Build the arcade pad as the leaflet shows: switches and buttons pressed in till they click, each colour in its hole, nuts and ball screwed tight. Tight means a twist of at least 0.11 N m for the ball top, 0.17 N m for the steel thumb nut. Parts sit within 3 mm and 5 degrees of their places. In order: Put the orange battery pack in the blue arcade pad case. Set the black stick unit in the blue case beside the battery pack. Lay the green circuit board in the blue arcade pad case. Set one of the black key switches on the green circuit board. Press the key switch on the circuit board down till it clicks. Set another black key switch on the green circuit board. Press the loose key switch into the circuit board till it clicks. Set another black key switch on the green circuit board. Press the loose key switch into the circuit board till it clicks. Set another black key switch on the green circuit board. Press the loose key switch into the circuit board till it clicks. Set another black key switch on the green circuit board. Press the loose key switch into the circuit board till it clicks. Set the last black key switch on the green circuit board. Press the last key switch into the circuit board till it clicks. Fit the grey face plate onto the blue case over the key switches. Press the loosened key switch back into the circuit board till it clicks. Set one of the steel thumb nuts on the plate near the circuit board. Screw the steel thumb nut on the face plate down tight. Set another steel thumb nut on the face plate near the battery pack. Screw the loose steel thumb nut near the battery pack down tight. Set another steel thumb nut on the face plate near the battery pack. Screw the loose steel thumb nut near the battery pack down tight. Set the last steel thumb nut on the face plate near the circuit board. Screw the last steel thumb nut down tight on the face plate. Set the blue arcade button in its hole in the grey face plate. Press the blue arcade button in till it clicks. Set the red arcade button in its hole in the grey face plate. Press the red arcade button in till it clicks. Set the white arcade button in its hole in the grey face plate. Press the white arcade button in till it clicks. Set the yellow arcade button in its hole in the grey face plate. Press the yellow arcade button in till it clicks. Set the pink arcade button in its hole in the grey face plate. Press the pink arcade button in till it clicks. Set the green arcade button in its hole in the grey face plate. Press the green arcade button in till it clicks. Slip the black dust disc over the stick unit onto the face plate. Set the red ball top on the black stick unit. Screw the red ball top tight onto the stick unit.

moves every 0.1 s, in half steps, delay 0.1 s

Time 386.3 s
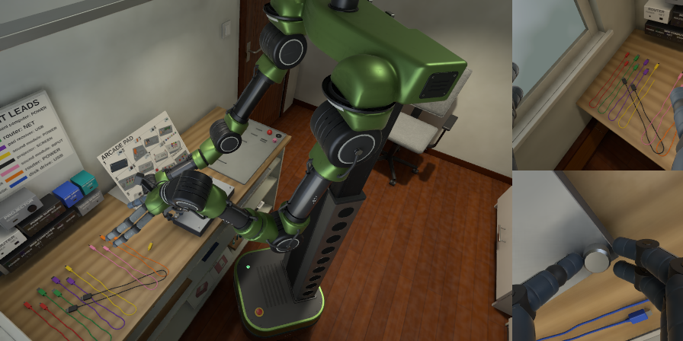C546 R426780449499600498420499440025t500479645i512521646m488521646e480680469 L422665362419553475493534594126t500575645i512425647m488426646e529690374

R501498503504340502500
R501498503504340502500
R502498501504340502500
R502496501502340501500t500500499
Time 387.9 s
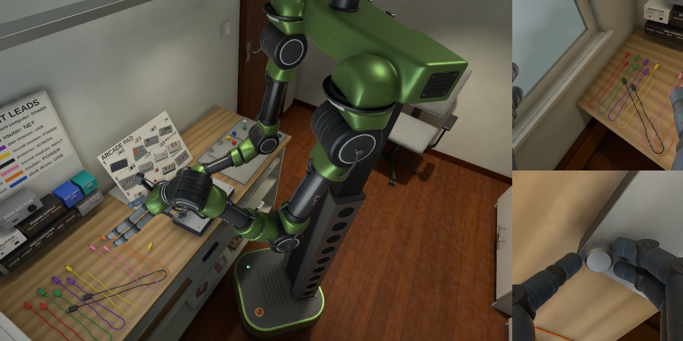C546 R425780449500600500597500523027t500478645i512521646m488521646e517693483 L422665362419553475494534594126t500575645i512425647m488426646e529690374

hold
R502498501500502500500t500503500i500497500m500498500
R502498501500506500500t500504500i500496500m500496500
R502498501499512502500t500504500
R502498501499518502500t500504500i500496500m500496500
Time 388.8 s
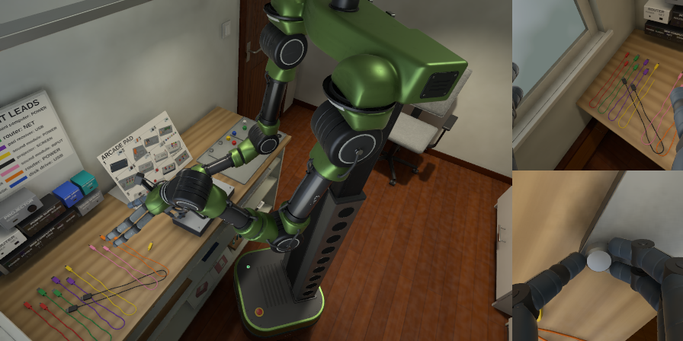C546 R425780449500600500600500508019t500481645i512518646m488517646e517692483 L422665362419553475493534594126t500575645i512425647m488426646e529690374

R504500502500624500500t500514494m500491497
R502498501502640501500t500515494i500490496m500492497
R504498502502648501500
R504498502502652501500i500491497
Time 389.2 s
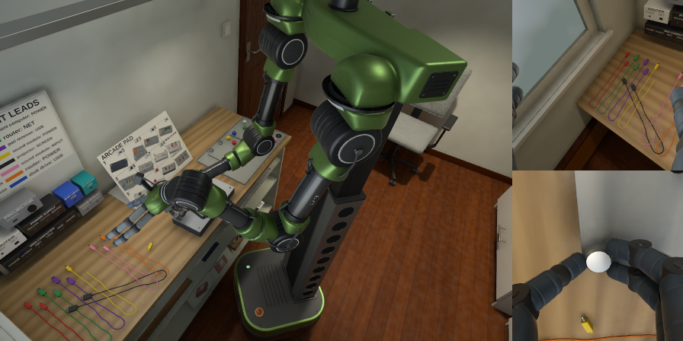C546 R425780449501600499587499450015t500482644i512515646m488515645e511692479 L422665362419553475494534594126t500575645i512425647m488426646e529690374

R504498502502654501500
R504498500503654499500
R503498499502654496500
R503498499502652496500
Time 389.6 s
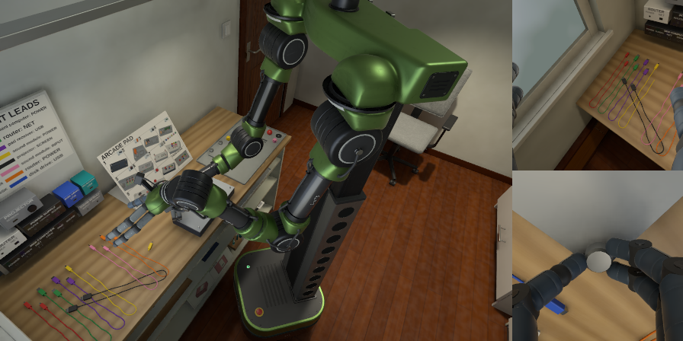C546 R425780449499600498522499402015t500483644i512515646m488515645e499688472 L422665362419553475493534594126t500575645i512425647m488426646e529690374

R503498499500652496500
R504498497499652497500
R504498497499654497500
R504498497499654497500
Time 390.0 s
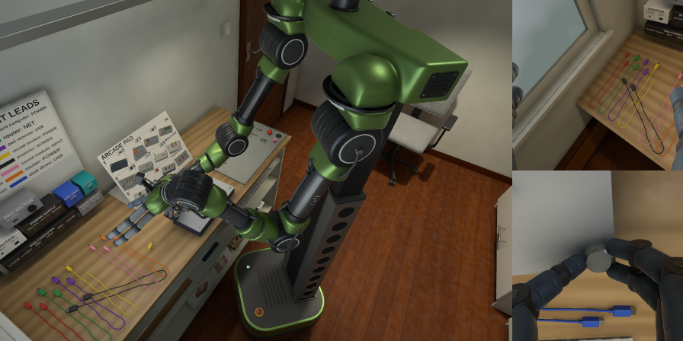C546 R426780449499600499443499418015t500483644i512515646m488515645e485682467 L422665362419553475493534594126t500575645i512425647m488426646e529690374

R502498496499654497500
R501498498497654496500
R501498498496654498500
R501498498496654498500
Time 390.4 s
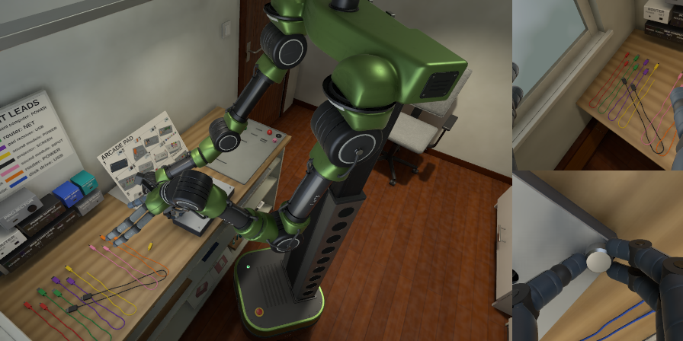C546 R426780449499600501401499486015t500483644i512515646m488515645e479680471 L422665362419553475494534594126t500575645i512425647m488426646e529690374

R499498497496654500500
R499498497496654500500
R499498497496654500500
R499498497496654500500
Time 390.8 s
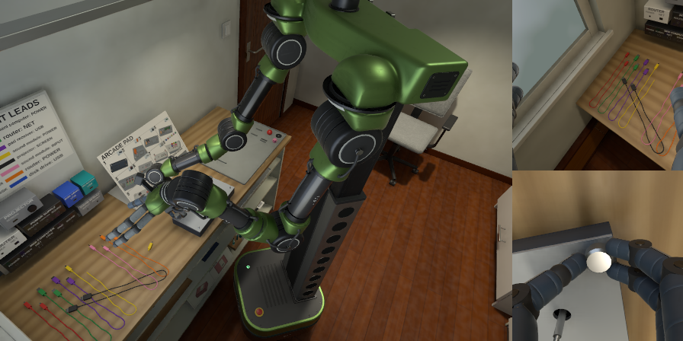C546 R426780449500600502423499564015t500483644i512515646m488515645e488685477 L422665362419553475493534594126t500575645i512425647m488426646e529690374

R498498499497654501500
R498498499496654503500
R500498500498654504500
R500496500498648504500
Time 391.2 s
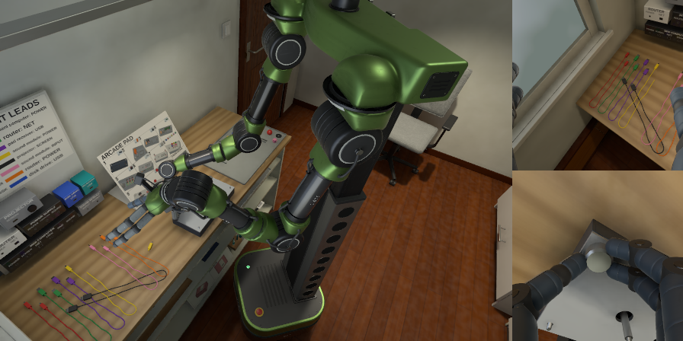C546 R426780449501600502495498600015t500483644i512515646m488515645e502690482 L422665362419553475493534594126t500575645i512425647m488426646e529690374

R500496500496612505500
R500496500496566505500
hold
Rt500514495i500489496
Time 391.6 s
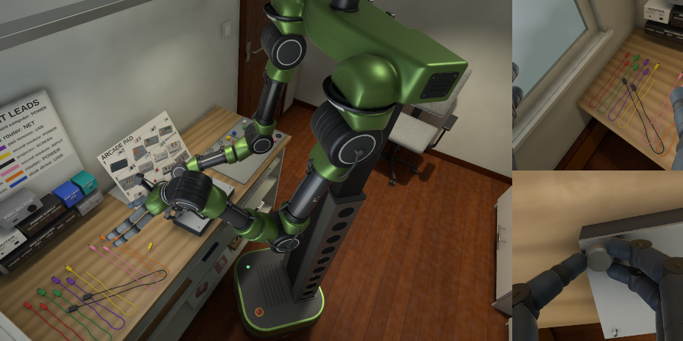C546 R426780449501600500557499582015t500483644i512516646m488515645e513692483 L422665362419553475494534594126t500575645i512425647m488426646e529690374

hold
hold
R500496500499488502500t500511496i500491497m500493498
R502496501500468500500t500504499i500497499m500497500
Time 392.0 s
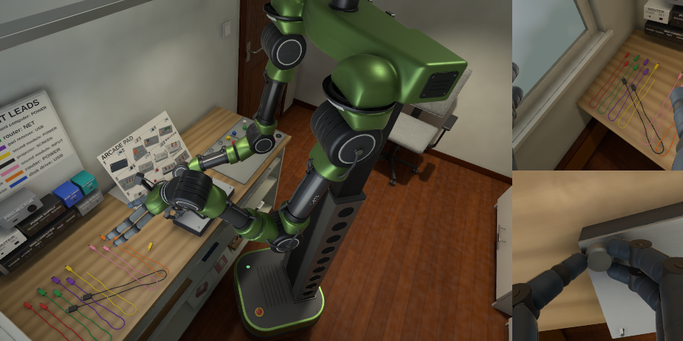C546 R425780449500600500561500580015t500483644i512516646m488515645e514692484 L422665362419553475494534594126t500575645i512425647m488426646e529690374

R502496501500428500500t500499500i500501500m500501500
R502498501500390500500t500498500i500502500m500502500
R502498501500360500500t500497500i500503500m500503500
R502498501498346499500m500503500
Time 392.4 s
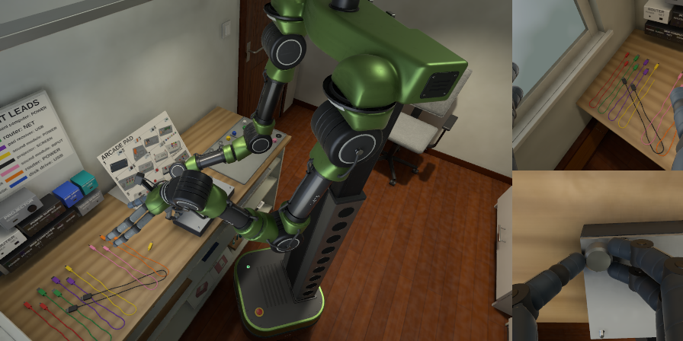C546 R426780449500600501534499594019t500480645i512517646m488516646e510692483 L422665362419553475493534594126t500575645i512425647m488426646e529690374

R502496501498342499500
R503496499498340499500
R503496499499340497500
R504496500500340496500
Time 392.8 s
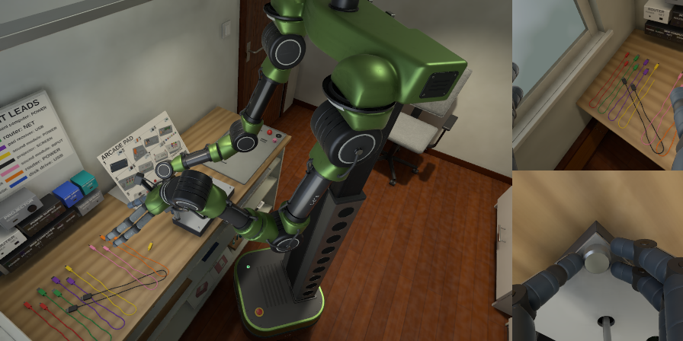C546 R425780449498600501453499588024t500478645i512520646m488519646e495688480 L422665362419553475494534594126t500575645i512425647m488426646e529690374

R504496500500340496500t500500499
R504496500502340496500
R504496500502340496500
R504496502503340499500
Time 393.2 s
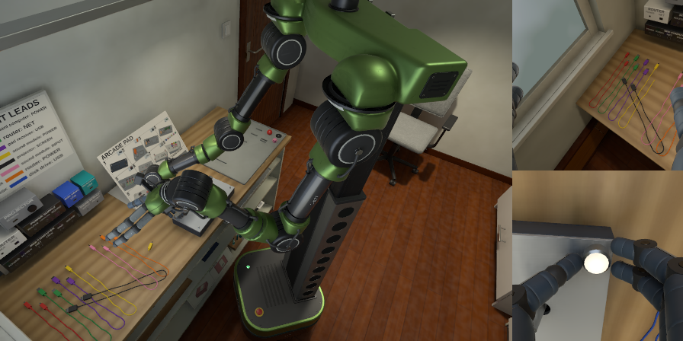C546 R425780449498600499402499521024t500478644i512520646m488519646e482681474 L422665362419553475493534594126t500575645i512425647m488426646e529690374

R504496502503340499500t500501500
R504496502503340499500
R504496502503340499500
R504496502503340499500
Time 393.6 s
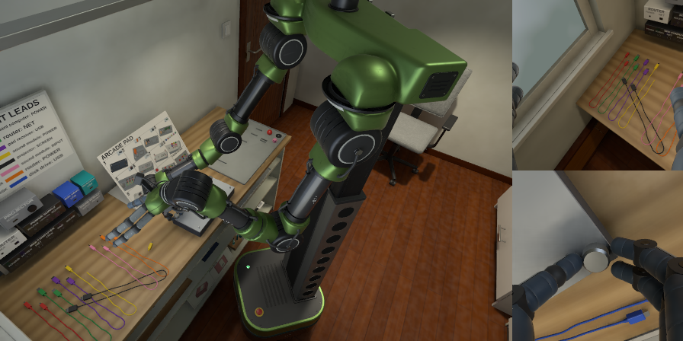C546 R425780449499600498421498439024t500478644i512520646m488519646e481680468 L422665362419553475493534594126t500575645i512425647m488426646e529690374

R504498502504340502500t500501500
R502498501504340502500
R502498501504340502500t500501500
R502498501502340501500
